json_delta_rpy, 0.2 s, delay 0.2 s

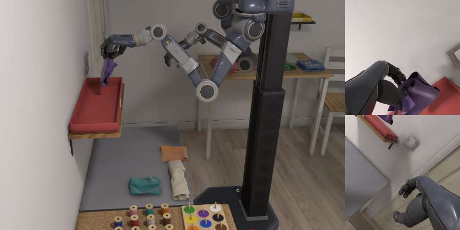R 335 -231 324, 25 6 -97, 93 25 26, 40, tips 15 19 124, 24 74 125, 6 74 125, -10 41 66, -21 39 60. L 644 164 496, 56 -4 -83, -82 6 -56, 2, tips 16 -42 121, 23 -59 124, 6 -58 124, -10 -43 56, -22 -42 51. Base. Camera 515 1616 942, -8 -89 -44, -100 9 0

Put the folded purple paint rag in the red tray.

{"right": {"grip": 0.41}, "left": {"position": {"x": 18.9, "y": 0.8, "z": -9.2}, "grip": 0.00}}
